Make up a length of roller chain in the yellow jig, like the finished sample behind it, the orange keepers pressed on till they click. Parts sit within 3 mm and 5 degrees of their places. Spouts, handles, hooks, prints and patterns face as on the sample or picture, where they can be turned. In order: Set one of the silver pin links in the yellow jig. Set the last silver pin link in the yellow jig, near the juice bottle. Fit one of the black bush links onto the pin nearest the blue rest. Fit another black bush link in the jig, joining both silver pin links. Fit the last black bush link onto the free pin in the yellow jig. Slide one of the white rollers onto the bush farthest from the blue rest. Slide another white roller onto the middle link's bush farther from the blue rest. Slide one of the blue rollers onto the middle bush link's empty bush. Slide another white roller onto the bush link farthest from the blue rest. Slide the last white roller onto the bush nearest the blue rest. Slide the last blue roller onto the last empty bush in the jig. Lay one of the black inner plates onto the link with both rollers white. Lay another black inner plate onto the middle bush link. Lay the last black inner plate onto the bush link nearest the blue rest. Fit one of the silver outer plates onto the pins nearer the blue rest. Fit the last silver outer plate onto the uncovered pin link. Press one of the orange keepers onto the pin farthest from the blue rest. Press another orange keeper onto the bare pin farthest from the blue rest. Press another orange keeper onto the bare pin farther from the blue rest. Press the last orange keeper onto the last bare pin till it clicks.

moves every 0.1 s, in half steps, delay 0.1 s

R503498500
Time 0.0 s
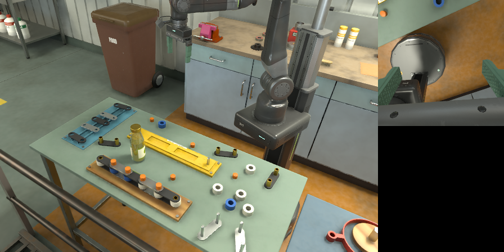C537 R496626536500600500436500577110e587551537

B503497500
B512489500
B523478500
R493504500 B532468500
B537462501
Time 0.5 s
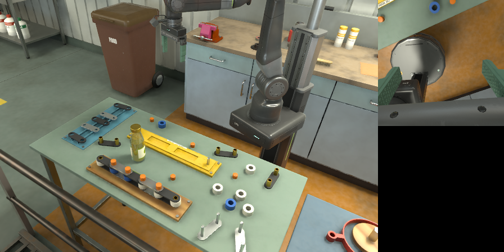C537 R487626536499600500436500577110e580551537

B539461501
B537464501
B532469500
B523477500
B513487500
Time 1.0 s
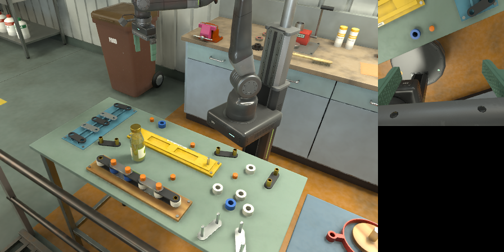C537 R459627539500600500436500577110e552551540

hold
hold
hold
hold
hold
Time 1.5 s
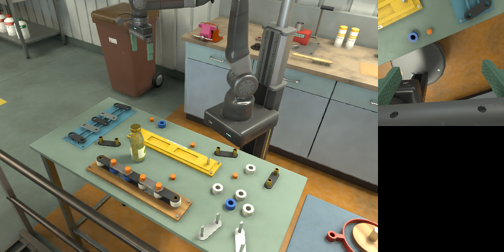C537 R457626539500600500436500577110e548551540

hold
hold
R513504482500500500485
R524510461500502500500
R537516436502506501500
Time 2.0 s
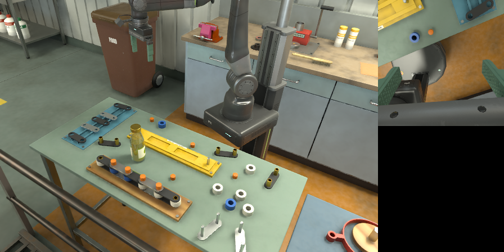C537 R458627536500600500436500577110e548551540

R548522418500510500500
R552524409500512500500
R552526409500512500500
R553526408500512500500
R553526408498514499500
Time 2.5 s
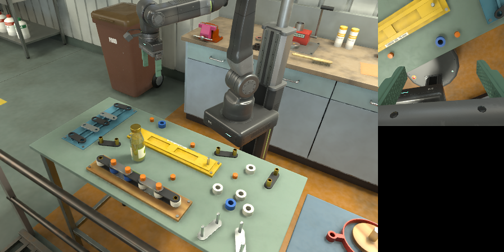C537 R472634511500600501445499584095e557550538

R552526409497512500500
R552526409497512500500
R553526408498512499500
R552526406500512500500
R550526408500512500500
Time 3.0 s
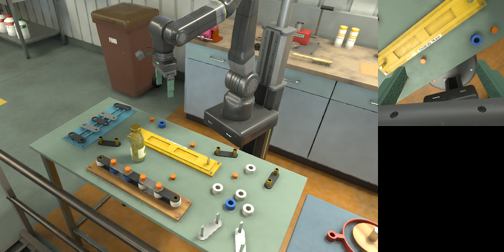C537 R486642486500600501456499590095e558550534

R552526409498512499500
R550526408498512499500
R552526406498512499500
R552528406498514499500
R550528408497514500500
